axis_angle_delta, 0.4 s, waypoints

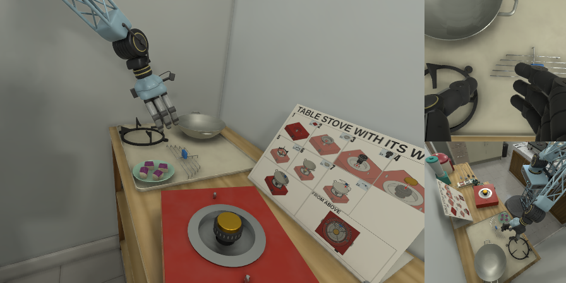R 494 682 128, 39 11 -92, 36 -93 3, 58, tips 0 -41 176, 30 39 178, 0 40 179, -30 39 178. Base. Camera 558 -128 415, 15 90 -41, 99 -11 12

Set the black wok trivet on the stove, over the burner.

position: -4.7 13.2 -1.1; rotation: 0.10 -0.73 0.68 8.7; gripper: 5.9; thumb: 0.0 -0.1 0.0; index: 0.0 0.0 0.0; middle: 0.0 0.0 0.0; ring: 0.0 0.0 0.0
base: 0.0 0.0 0.0
